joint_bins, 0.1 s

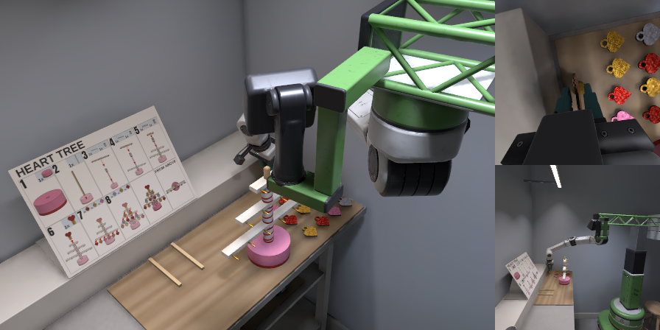R joints 54 82 -117 50 -100 67 -78, 850 -355 87, -4 -34 -94, -99 14 0, 24. Torso joints 503. Base. Camera 169 640 962, 50 -64 -58, -81 -59 -4

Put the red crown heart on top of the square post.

128 128 128 128 128 128 128 0 128 128 128 128
